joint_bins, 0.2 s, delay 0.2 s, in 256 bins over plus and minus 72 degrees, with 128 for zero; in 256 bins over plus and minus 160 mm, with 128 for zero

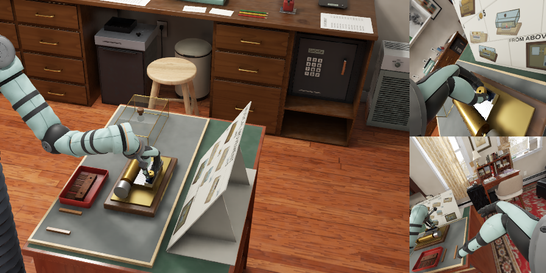R joints 18 71 -14 132 -110 38 -115, 413 -137 1079, -5 91 -41, 99 1 -10, 81, tips 13 -10 103, 18 89 104, 3 90 105. L joints 40 10 12 85 22 -145 127, 522 398 902, 0 0 -100, -1 -100 0, 16, tips 14 -25 105, 18 -53 106, 3 -54 106. Torso joints 275. Base. Camera 1328 -485 1894, -46 67 -58, 81 59 4

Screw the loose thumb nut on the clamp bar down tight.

128 128 128 128 128 128 128 255 128 128 128 128 128 128 128 128 128 119 146 121 138 145 153 95 1 128 127 127 128 129 127 128 129 127 128 128 128 128
